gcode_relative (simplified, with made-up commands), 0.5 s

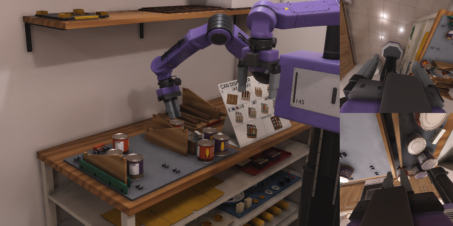R 315 -520 1049, -1 37 -93, -100 0 1, 23. L 489 -17 1288, 0 0 -100, 0 -100 0, 94. Base. Camera 1481 620 1599, -67 -67 -31, -71 70 1

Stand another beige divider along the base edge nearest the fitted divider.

T1 G91 G1 X7.6 Y5.5 Z-11.6 A0.9 B-0.2 C-0.1 S23.0
